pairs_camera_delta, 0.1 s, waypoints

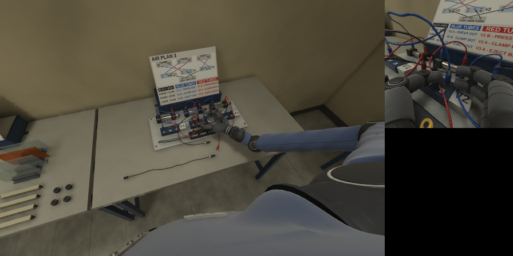R 76 -73 1017, -71 -44 55, 68 -61 40, 24, tips 0 -24 158, 15 22 160, -15 22 160. Base. Head -16 53. Camera 829, 0 -60 -80

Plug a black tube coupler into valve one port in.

position x=+0 y=+0 z=+0 rotation rx=-0.2 ry=+0.2 rz=-0.1 grip=+1 thumb thumb_x=+0 thumb_y=+0 thumb_z=+0 index index_x=+0 index_y=+1 index_z=+0 middle middle_x=+0 middle_y=+1 middle_z=+0 | base forward=+0 left=+0 turn_left=+0.0 | head pan=+0.9 tilt=+0.0
